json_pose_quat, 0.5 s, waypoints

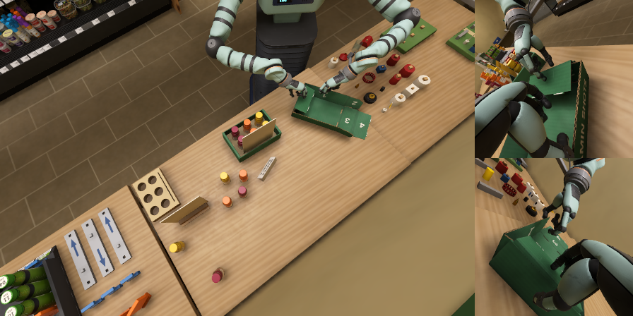R 495 26 70, 8 22 -97, 33 92 23, 27, tips 13 12 104, 13 66 106, 5 37 62. L 479 162 74, 1 0 -100, -34 94 0, 28, tips 13 -11 91, 13 -67 91, 5 -36 63. Base. Camera 1104 -210 956, -32 -6 -95, 0 100 -6
{"right": {"position": [0.495, 0.026, 0.070], "rotation": [0.019, 0.169, 0.979, 0.116], "gripper": 0.027, "thumb": [0.013, 0.012, 0.104], "index": [0.013, 0.066, 0.106], "middle": [0.005, 0.037, 0.062]}, "left": {"position": [0.479, 0.162, 0.074], "rotation": [0.003, -0.172, 0.985, -0.002], "gripper": 0.028, "thumb": [0.013, -0.011, 0.091], "index": [0.013, -0.067, 0.091], "middle": [0.005, -0.036, 0.063]}, "base": [0.000, 0.000, 0.000]}

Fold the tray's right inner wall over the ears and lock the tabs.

{"right": {"position": [0.495, 0.026, 0.067], "rotation": [0.017, 0.167, 0.979, 0.113], "gripper": 0.025, "thumb": [0.013, 0.013, 0.104], "index": [0.014, 0.064, 0.106]}, "left": {"position": [0.543, 0.160, 0.056], "rotation": [0.001, 0.065, 0.998, 0.002], "thumb": [0.013, -0.011, 0.090], "index": [0.013, -0.068, 0.091], "middle": [0.005, -0.037, 0.063]}}
